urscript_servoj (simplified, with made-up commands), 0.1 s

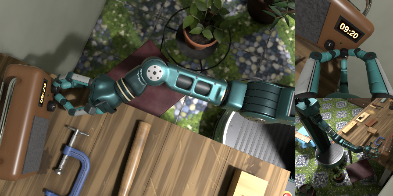R joints -6 46 51 69 -52 25, 813 173 58, 95 22 -22, 24 -97 5, 26, tips 0 -21 151, 18 11 152, -19 11 153. Torso joints 443. Camera 571 227 822, 4 -15 -99, -92 -38 2
servoj([-0.0991, 0.7994, 0.8939, 1.2089, -0.9036, 0.4293])
rq_move(210)
set_thumb([0.000, -0.021, 0.151])
set_index([0.018, 0.011, 0.152])
set_middle([-0.019, 0.011, 0.153])
set_torso([0.443])

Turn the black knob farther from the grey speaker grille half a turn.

servoj([-0.1132, 0.8161, 0.9586, 0.8859, -1.0288, 0.3993])
rq_move(211)
set_thumb([0.000, -0.019, 0.150])
set_index([0.018, 0.011, 0.151])
set_middle([-0.020, 0.012, 0.153])
